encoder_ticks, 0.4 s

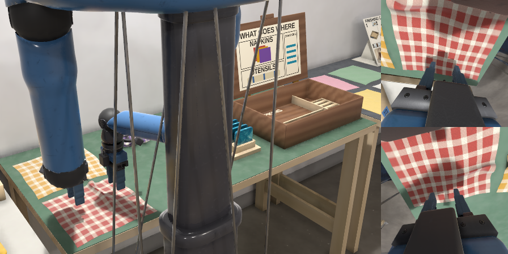R joints -23 4 82 0 -87 -68, 424 -68 869, -1 0 -100, 100 1 -1, 45. L joints -22 4 83 0 -87 -67, 424 75 870, -1 0 -100, -100 -1 1, 45. Torso joints 845. Base. Camera -783 507 1678, 73 -53 -42, -59 -81 -1
1786,2093,2986,2053,1057,1279,45,1795,2089,2992,2050,1054,1281,45,845,0,0,2048

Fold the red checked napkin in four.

1793,2114,2871,2048,1158,1273,42,1802,2106,2881,2049,1159,1279,42,845,0,0,2048
